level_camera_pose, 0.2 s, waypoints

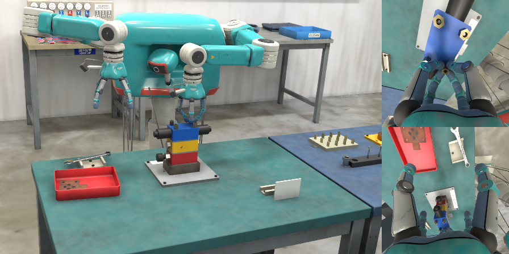R -221 462 1504, 0 100 0, 60 0 80, 126, tips 0 -73 123, 73 0 123, 0 73 123, -73 0 123. L 28 527 1553, 2 100 1, -100 2 -1, 9, tips 0 12 123, 12 0 123, 0 -10 122, -10 0 123. Base. Camera 707, 2 34 94, 100 -5 0
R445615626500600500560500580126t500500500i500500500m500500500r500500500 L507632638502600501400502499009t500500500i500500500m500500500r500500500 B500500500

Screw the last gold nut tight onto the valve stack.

Rt500501500 L507632638502600501413502549000t500488493i482500489m500517489r518500488
